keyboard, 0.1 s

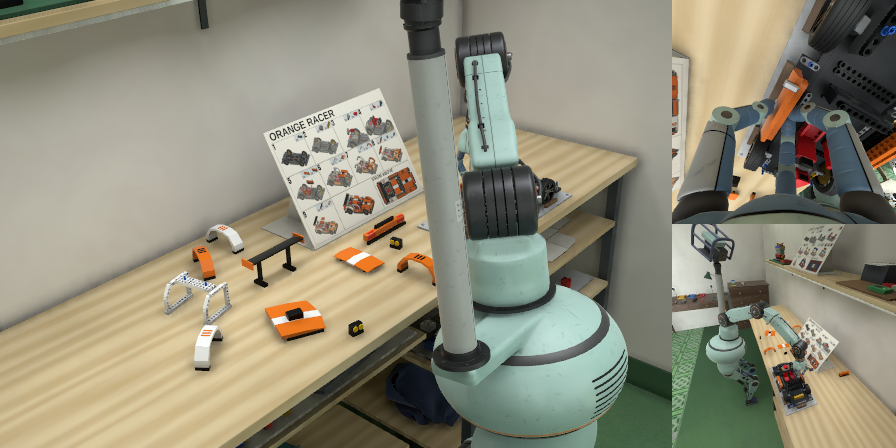R 311 863 1904, -4 100 6, 69 7 -72, 12, tips 0 -20 147, 8 8 143, -5 9 145. Base. Camera 928, -2 45 89, 100 5 0

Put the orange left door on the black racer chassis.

> z7 thumb 0 -3 0 index 2 0 0 middle -2 0 0
